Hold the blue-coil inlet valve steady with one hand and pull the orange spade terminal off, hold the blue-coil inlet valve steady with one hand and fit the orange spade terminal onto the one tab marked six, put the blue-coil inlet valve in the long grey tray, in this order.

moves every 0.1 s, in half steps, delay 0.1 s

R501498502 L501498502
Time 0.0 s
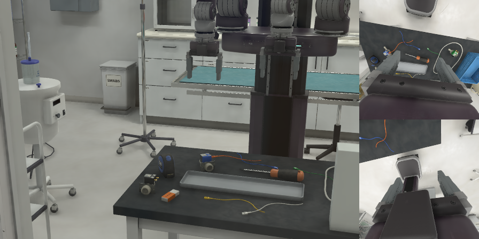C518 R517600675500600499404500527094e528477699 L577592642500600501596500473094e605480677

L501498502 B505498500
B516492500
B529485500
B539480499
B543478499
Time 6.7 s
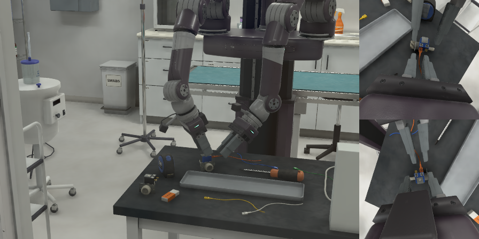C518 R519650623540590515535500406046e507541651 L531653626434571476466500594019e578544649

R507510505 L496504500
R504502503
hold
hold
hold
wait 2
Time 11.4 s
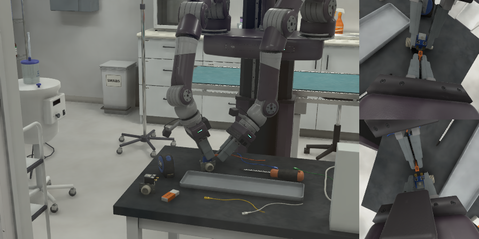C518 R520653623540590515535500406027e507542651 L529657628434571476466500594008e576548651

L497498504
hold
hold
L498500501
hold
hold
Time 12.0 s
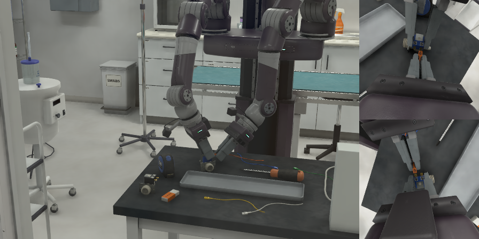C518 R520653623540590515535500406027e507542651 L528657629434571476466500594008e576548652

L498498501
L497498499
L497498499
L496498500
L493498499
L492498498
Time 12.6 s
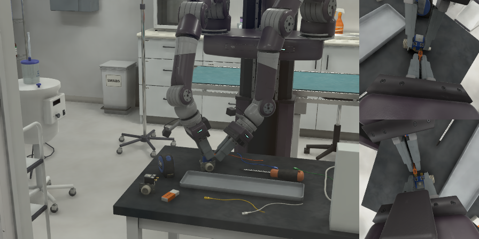C518 R520653623540590515535500406027e507542651 L527657629434571476466500594008e575548652

L492498498
R504502503 L492498498
hold
hold
L486496496
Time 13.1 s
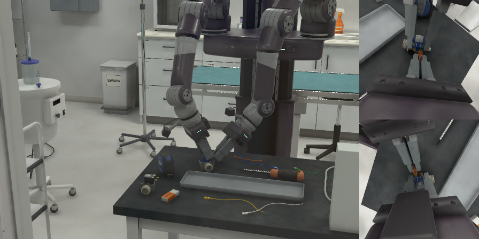C518 R519653623539591515535500406027e507542651 L527657628434571476466500594008e575548652

L478496494
L473496492
L472496490
L472496490
L470494491
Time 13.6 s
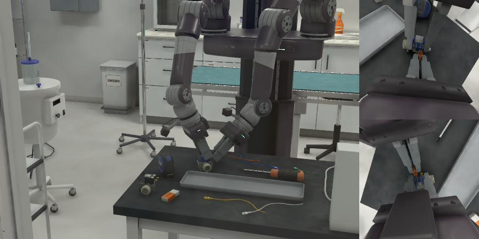C518 R518653622538592514536500407027e507542651 L525657628435572476465500594009e574548652

L470494491
L469492489
L470492491
hold
L484494495
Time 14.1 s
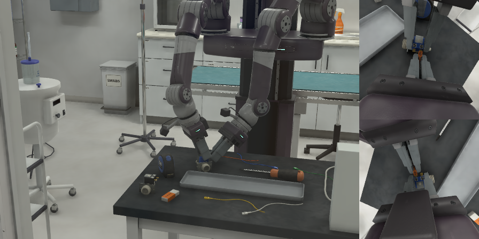C518 R517652622536592514536500407027e507541651 L524657627436573476465500594009e573548652

L496494500
L504494503
L506494503
L506494503
L505494502
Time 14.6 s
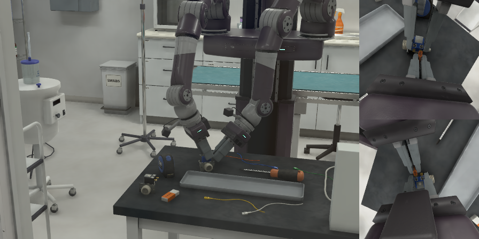C518 R520653623540591515535500406027e507542651 L526657628435572476466500594009e574548652

hold
L503496501499500503500
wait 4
L503494501
hold
hold
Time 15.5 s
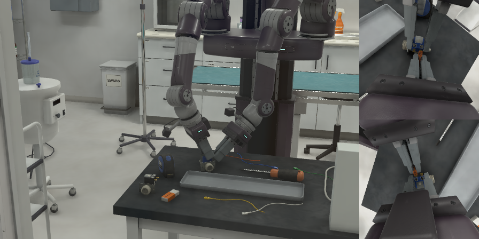C518 R520653623540590515534500406027e507542651 L527657628434572476466500594009e575548652

L501494502499500503514
L503494501499500503507
hold
hold
L502500504
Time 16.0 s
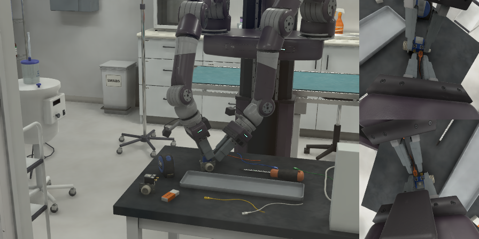C518 R520653623540590515535500406027e507542651 L527657628433571476466500594016e575548652

hold
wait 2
L503498501
L509496504
L515494507
L512494505
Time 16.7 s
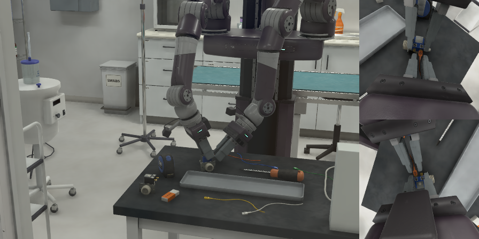C518 R520653623540590515535500406027e507542651 L528656629434571476466500594016e576547652

hold
hold
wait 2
L499500503
L498502501
L500500500
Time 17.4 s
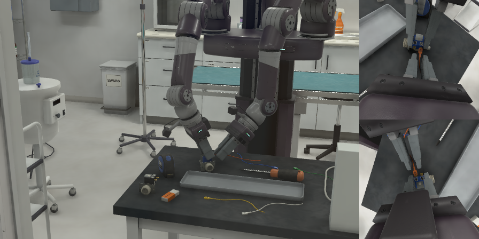C518 R520653623540590515535500406027e507542651 L529656629433571476466500594016e576547652

hold
L501498502
hold
L501500502500500500484
L498500501500498500500
hold
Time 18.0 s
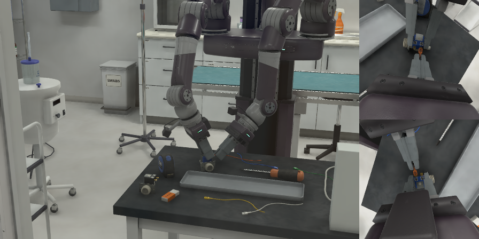C518 R520653623540590515535500406027e507542651 L529656629434571476466500594003e576547652

hold
L495500498
L486500496
L481500494
L477498492
L475498491
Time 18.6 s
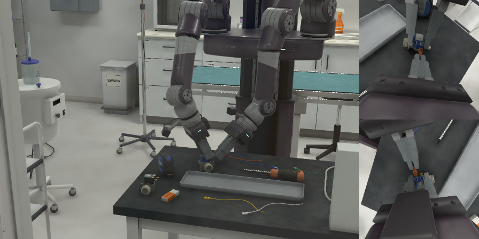C518 R519653623539591514535500406027e507542651 L528656629434571475465500594003e575547652

L472496490
L470496491
L470494491
L469494489
L467492490
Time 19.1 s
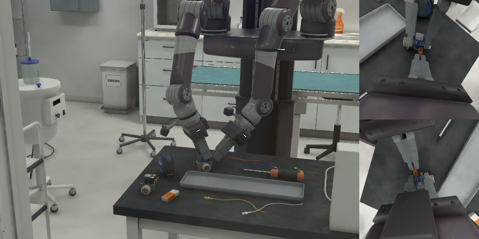C518 R518652622537592514536500407027e507542651 L526657628436572475464500593003e574547652

L474492494
L485492497
L495494498
L501494502
L504494503
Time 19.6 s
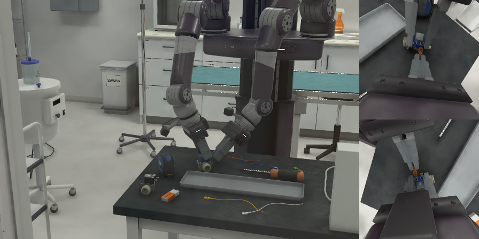C518 R518653622538591514535500406027e507542651 L527657629435572476464500593003e575547652

L505494502
L504494503
hold
L500496500
hold
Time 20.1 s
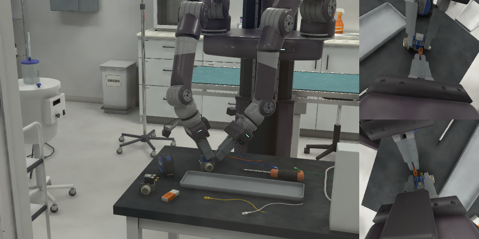C518 R520653623540591515535500406027e507542651 L528657629434571476465500594003e575547652

hold
L501496502498500501514
L504496503498500501512
hold
L506500503
hold
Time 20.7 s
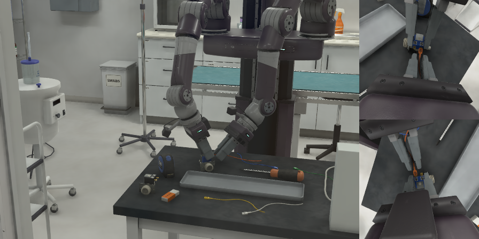C518 R520653623540591515535500406027e507542651 L528656629434571475465500594015e576547652

hold
hold
L503496501501502502500
hold
hold
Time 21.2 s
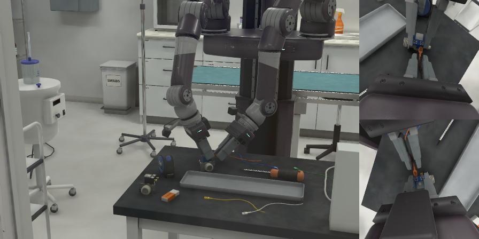C518 R520653623540591515535500406027e507542651 L529656629433571476466500594015e576547651

L501498502
hold
L501498502500500500485
L498500501
L496500500
hold
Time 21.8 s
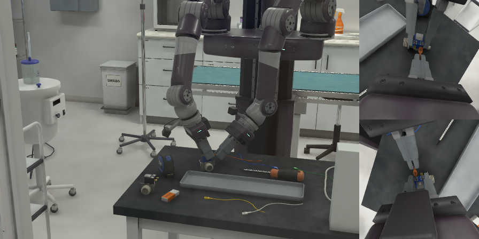C518 R520653623540591515535500406027e507542651 L529656629433571476466500594003e576547652

L493500499
L486500496
L478500494
L473498492
L467498490
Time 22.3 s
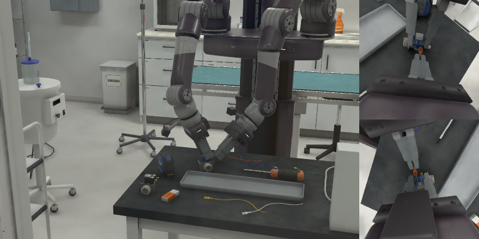C518 R518653622538591514536500407027e507542651 L527657629434572476465499594003e575547652

L465496490
L464494488497502504500
L464492488
L462490489
L462490489
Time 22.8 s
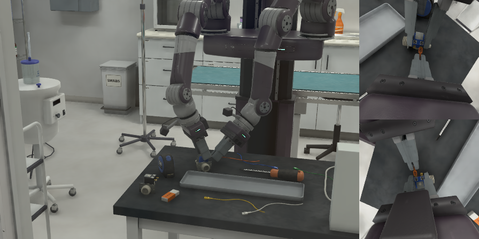C518 R517652622536592513536500407027e507541651 L525657628436573476464499593003e573547652

hold
L476490493
L489490497
L501490502
L506492503
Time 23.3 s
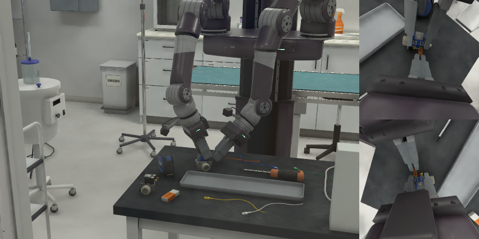C518 R518652622538591514535500406027e507541651 L526657629435572476465499594003e574547652

L506492503
L506494503
L504494503
hold
hold
